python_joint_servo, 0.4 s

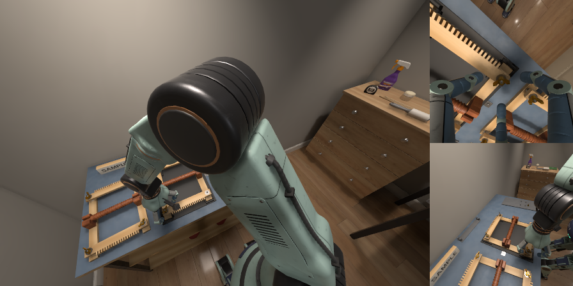R joints -39 26 116 -8 33 -55, 327 275 82, 0 0 -100, -17 99 0, 70, tips 0 -43 146, 38 21 146, -37 22 145. Torso joints 281. Base. Camera 44 177 710, 61 -28 -74, -42 -91 0
arm.servo_j([-0.673, 0.452, 2.023, -0.145, 0.571, -0.953])
arm.gripper.move(0.070)
arm.move_thumb(0.000, -0.043, 0.146)
arm.move_index(0.038, 0.021, 0.146)
arm.move_middle(-0.037, 0.022, 0.145)
torso.move(0.281)
base.move(0.000, 0.000, 0.000)

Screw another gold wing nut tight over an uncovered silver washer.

arm.servo_j([-0.675, 0.457, 2.021, -0.156, 0.570, -0.950])
arm.gripper.move(0.061)
arm.move_thumb(0.000, -0.039, 0.140)
arm.move_index(0.033, 0.019, 0.140)
arm.move_middle(-0.032, 0.019, 0.139)
